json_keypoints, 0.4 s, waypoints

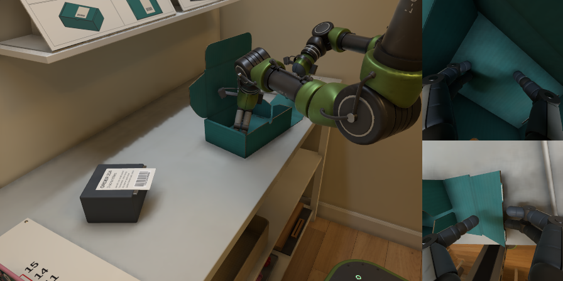R 519 -215 815, 12 31 -94, -4 -95 -32, 42, tips 0 -30 129, 12 29 131, -12 27 131. L 530 58 801, 13 11 -98, 52 -85 -3, 73, tips 0 46 146, 12 -44 147, -12 -44 147. Base. Camera -5 747 1289, 59 -62 -51, -74 -67 -4
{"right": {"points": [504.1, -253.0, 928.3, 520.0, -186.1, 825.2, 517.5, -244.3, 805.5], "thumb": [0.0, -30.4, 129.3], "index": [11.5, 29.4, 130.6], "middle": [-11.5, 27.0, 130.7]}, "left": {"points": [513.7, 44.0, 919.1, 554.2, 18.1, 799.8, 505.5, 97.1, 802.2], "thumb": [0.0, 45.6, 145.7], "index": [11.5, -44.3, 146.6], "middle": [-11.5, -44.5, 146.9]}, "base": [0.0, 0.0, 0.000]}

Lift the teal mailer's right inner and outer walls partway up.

{"right": {"points": [505.0, -254.0, 904.0, 521.1, -192.5, 797.5, 518.2, -252.8, 780.6], "thumb": [0.0, -30.1, 129.8], "index": [11.5, 29.6, 130.6], "middle": [-11.5, 29.2, 130.7]}, "left": {"points": [513.2, 44.4, 908.4, 549.7, 25.1, 789.1, 508.7, 91.4, 791.4], "thumb": [0.0, 47.7, 145.6], "index": [11.5, -44.4, 146.8], "middle": [-11.5, -31.6, 147.4]}, "base": [0.0, -0.1, 0.000]}
